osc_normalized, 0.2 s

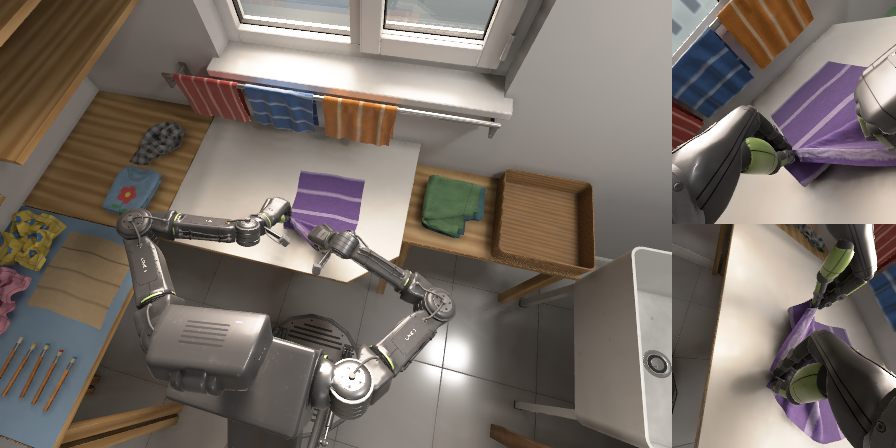R 419 -19 816, 0 1 -100, 47 88 1, 3, tips 14 35 125, 21 53 126, 4 52 125, -13 51 122, -28 54 110. L 484 110 872, 20 -3 -98, -97 16 -21, 0, tips 15 -43 124, 17 -55 126, 3 -51 126, -13 -47 121, -27 -49 109. Base. Camera 95 -231 1887, 36 16 -92, 25 -97 -7

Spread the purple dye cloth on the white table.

[0.001, 0.001, 0.003, 0.000, 0.000, 0.000, 1.00, 0.002, -0.012, 0.001, 0.000, -0.010, -0.003, 0.000, -0.015, 0.003, 0.000, -0.007, 0.000, -0.001, -0.018, 0.000, 0.000, 0.000, 0.000, 0.000, 0.000, 0.000, 1.00, 0.000, 0.000, 0.000, 0.000, 0.000, 0.000, 0.000, 0.000, 0.000, 0.000, 0.000, 0.000, 0.000, 0.000, 0.000, 0.000, 0.000, 0.000]
